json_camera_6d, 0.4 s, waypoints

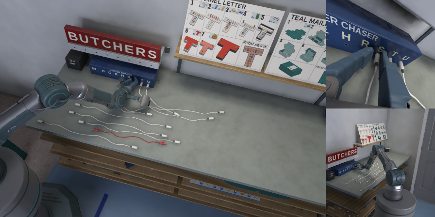R -164 -156 1571, 34 -49 81, 94 21 -27, 20. Base. Camera 1255, 7 -57 -82
{"arm": {"position": [-0.164, -0.156, 1.571], "rotation": [0.037, -0.848, -0.528, 0.941, 0.208, -0.268], "gripper": 0.020}, "base": [0.000, 0.000, 0.000]}

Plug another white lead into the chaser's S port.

{"arm": {"position": [-0.176, -0.151, 1.541], "rotation": [0.030, -0.849, -0.527, 0.946, 0.193, -0.259], "gripper": 0.020}, "base": [0.000, 0.000, 0.000]}
